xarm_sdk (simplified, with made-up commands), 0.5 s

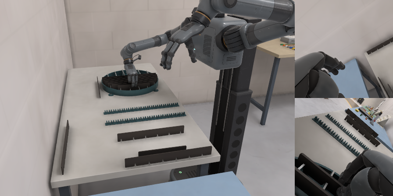R 423 -326 67, -1 5 -100, 6 100 4, 0, tips 16 40 123, 24 55 124, 6 54 124, -13 42 57. L 470 415 454, 0 1 -100, -100 -9 -1, 96, tips 17 13 122, 29 -106 123, 6 -107 125, -18 -107 121. Base. Camera 850 1176 725, -29 -85 -44, -94 33 0
right.set_servo_cartesian([423.4, -326.0, 66.8, 177.4, -0.5, 176.5])
right.set_gripper_position(0)
right.move_thumb(16.4, 40.2, 122.8)
right.move_index(24.2, 55.1, 124.2)
right.move_middle(5.6, 54.2, 124.0)
right.move_ring(-13.5, 42.0, 57.2)
left.set_servo_cartesian([469.6, 415.2, 453.8, -179.7, 0.3, -85.0])
left.set_gripper_position(850)
left.move_thumb(16.9, 12.6, 122.0)
left.move_index(29.1, -106.0, 123.5)
left.move_middle(5.6, -106.9, 124.6)
left.move_ring(-18.0, -107.0, 121.0)
base.move(0.0, 0.0, 0.0)

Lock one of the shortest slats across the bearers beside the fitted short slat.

right.set_servo_cartesian([422.8, -324.6, 66.8, 177.5, -0.5, 176.5])
right.move_thumb(16.4, 38.8, 122.9)
right.move_index(24.2, 56.2, 124.2)
right.move_middle(5.6, 55.4, 124.1)
right.move_ring(-13.5, 41.5, 57.3)
left.set_servo_cartesian([469.3, 415.4, 453.9, -179.7, 0.3, -85.0])
